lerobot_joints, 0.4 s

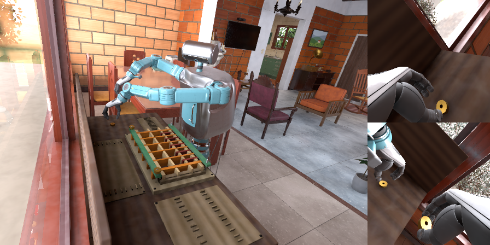R joints 133 70 -119 121 68 -61 57, 527 -316 132, 0 0 -100, 100 -1 0, 23, tips 15 27 124, 24 65 125, 6 65 125. L joints 97 -13 -95 51 57 -61 59, 626 -136 40, 0 0 -100, -97 26 0, 40, tips 15 -20 124, 24 -75 125, 6 -74 125. Torso joints 204. Base. Camera 840 1109 586, -47 -79 -40, -88 46 13
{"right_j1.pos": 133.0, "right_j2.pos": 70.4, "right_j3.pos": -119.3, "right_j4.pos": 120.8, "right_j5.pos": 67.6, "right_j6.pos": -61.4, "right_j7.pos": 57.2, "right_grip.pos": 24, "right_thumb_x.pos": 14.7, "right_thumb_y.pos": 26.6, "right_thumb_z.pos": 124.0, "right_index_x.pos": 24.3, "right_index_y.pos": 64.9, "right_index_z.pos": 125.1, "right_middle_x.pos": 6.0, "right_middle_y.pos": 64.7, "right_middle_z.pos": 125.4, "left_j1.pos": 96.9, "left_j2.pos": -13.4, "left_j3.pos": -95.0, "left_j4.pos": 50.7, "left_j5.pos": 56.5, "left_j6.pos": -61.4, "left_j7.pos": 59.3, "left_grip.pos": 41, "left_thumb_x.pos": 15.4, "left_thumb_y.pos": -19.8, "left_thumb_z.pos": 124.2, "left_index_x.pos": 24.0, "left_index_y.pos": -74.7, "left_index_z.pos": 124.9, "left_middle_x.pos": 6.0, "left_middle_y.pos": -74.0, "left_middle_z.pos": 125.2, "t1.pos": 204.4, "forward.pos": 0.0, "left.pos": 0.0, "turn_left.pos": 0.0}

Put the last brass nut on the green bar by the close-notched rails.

{"right_j1.pos": 133.0, "right_j2.pos": 70.2, "right_j3.pos": -119.3, "right_j4.pos": 120.7, "right_j5.pos": 67.7, "right_j6.pos": -61.4, "right_j7.pos": 57.1, "right_grip.pos": 9, "right_thumb_x.pos": 15.2, "right_thumb_y.pos": 36.8, "right_thumb_z.pos": 121.5, "right_index_x.pos": 23.5, "right_index_y.pos": 59.6, "right_index_z.pos": 123.6, "right_middle_x.pos": 5.7, "right_middle_y.pos": 60.4, "right_middle_z.pos": 123.7, "left_j1.pos": 96.0, "left_j2.pos": -13.5, "left_j3.pos": -95.2, "left_j4.pos": 50.3, "left_j5.pos": 56.0, "left_j6.pos": -60.5, "left_j7.pos": 58.8, "left_grip.pos": 41, "left_thumb_x.pos": 15.5, "left_thumb_y.pos": -19.6, "left_thumb_z.pos": 124.2, "left_index_x.pos": 24.0, "left_index_y.pos": -74.8, "left_index_z.pos": 124.9, "left_middle_x.pos": 6.0, "left_middle_y.pos": -74.0, "left_middle_z.pos": 125.2, "t1.pos": 204.4, "forward.pos": 0.0, "left.pos": 0.2, "turn_left.pos": 0.0}
